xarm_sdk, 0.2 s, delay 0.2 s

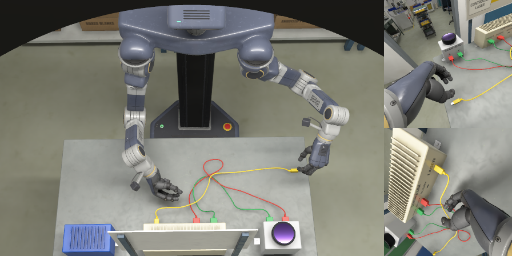R 507 -64 98, 25 92 -28, 24 -34 -91, 21, tips 15 29 124, 24 65 125, 7 65 125, -10 40 66, -21 39 59. L 399 400 149, 0 -37 -93, -100 0 0, 21, tips 15 -29 124, 24 -65 125, 6 -65 125, -10 -40 66, -22 -39 60. Base. Camera 1004 -3 1866, -40 0 -92, -1 100 0
right.set_servo_cartesian([506.7, -64.2, 98.1, -107.3, -17.9, -9.8])
right.set_gripper_position(186)
right.move_thumb(15.1, 29.0, 124.4)
right.move_index(23.9, 64.9, 125.3)
right.move_middle(6.5, 65.1, 125.2)
right.move_ring(-9.7, 40.0, 66.0)
right.move_little(-21.1, 39.0, 59.4)
left.set_servo_cartesian([399.2, 400.0, 148.5, 179.8, -21.9, -89.9])
left.set_gripper_position(185)
left.move_thumb(15.1, -28.8, 124.3)
left.move_index(24.0, -64.7, 125.3)
left.move_middle(6.1, -64.7, 125.2)
left.move_ring(-10.0, -40.2, 65.7)
left.move_little(-21.6, -39.2, 59.7)
base.move(0.0, 0.0, 0.0)

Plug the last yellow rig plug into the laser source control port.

right.set_servo_cartesian([484.2, 15.0, 92.0, -117.7, -28.1, 4.4])
right.set_gripper_position(189)
right.move_thumb(14.9, 29.0, 124.3)
right.move_index(23.9, 65.3, 125.3)
right.move_middle(6.2, 65.2, 124.9)
right.move_ring(-9.7, 40.0, 65.9)
right.move_little(-20.9, 39.0, 59.4)
left.set_servo_cartesian([399.1, 400.2, 148.5, 179.8, -21.9, -89.9])
left.move_thumb(15.1, -28.9, 124.5)
left.move_index(23.8, -65.2, 125.4)
left.move_middle(6.4, -65.2, 125.4)
left.move_ring(-10.1, -40.1, 65.5)
left.move_little(-21.3, -38.8, 59.1)
base.move(0.1, 0.0, 0.0)
